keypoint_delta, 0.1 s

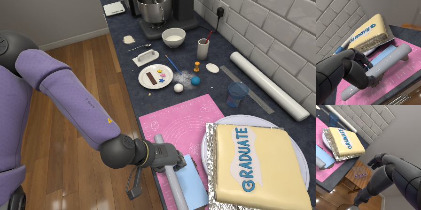R 42 340 -114, 0 100 0, 95 0 32, 83, tips 17 -11 104, 26 92 107, 7 92 107. L -20 497 136, 0 100 -1, -95 -1 -30, 21, tips 17 -21 105, 26 -57 106, 7 -57 106. Camera 566, -9 80 59, 99 11 0

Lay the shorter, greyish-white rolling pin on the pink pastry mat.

R500500500500500501500500501 L482496548514500506486500497t501486497i500510496m500505498
